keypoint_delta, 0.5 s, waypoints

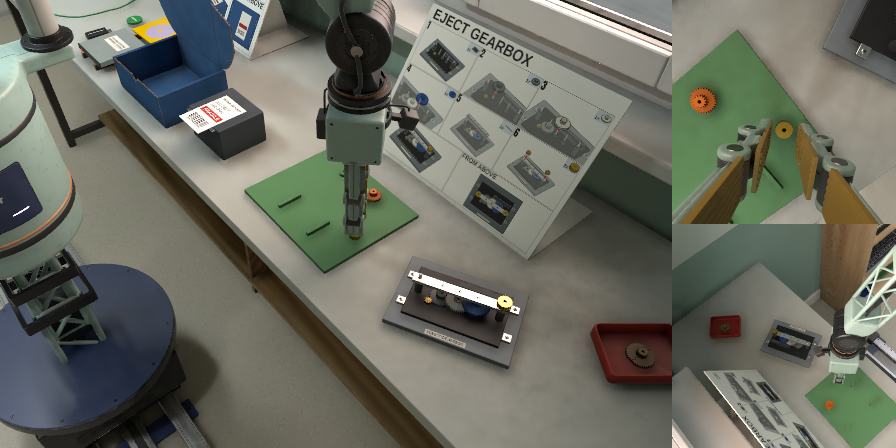R 32 695 686, 0 100 0, -14 0 -99, 29. Camera 757, 0 72 69, 100 0 0

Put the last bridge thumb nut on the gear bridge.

R500526500
